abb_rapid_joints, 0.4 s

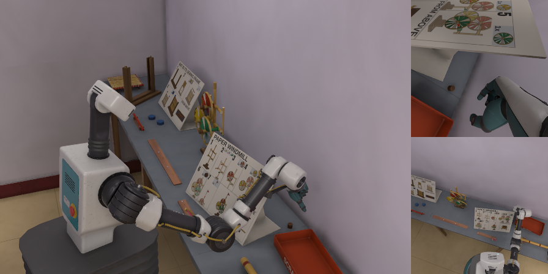R joints 58 15 83 33 -96 -68, 677 -302 910, 39 -28 -88, 45 89 -9, 20, tips 15 23 125, 16 72 126, 6 43 74, -10 40 66, -22 39 60. Torso joints 227. Base. Camera -411 -1207 1917, 52 72 -47, 81 -58 1
MoveAbsJ [58.3,14.9,83.1,32.5,-96.0,-67.8], vmax, fine, tool0;
g_MoveTo 19.6;
Set_thumb [15.0,22.8,124.6];
Set_index [15.5,71.5,125.8];
Set_middle [6.0,43.3,73.9];
Set_ring [-9.9,40.1,65.8];
Set_little [-21.5,38.8,59.5];
Set_torso [227.4];
Set_base [0.0,0.0,0.0];

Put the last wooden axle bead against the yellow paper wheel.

MoveAbsJ [51.9,19.1,82.7,51.7,-90.1,-88.1], vmax, fine, tool0;
g_MoveTo 20.0;
Set_thumb [15.2,22.8,124.6];
Set_index [15.4,71.1,125.8];
Set_middle [6.0,43.4,74.0];
Set_ring [-9.9,40.8,65.8];
Set_little [-21.3,38.8,59.6];
Set_base [0.1,0.2,0.0];
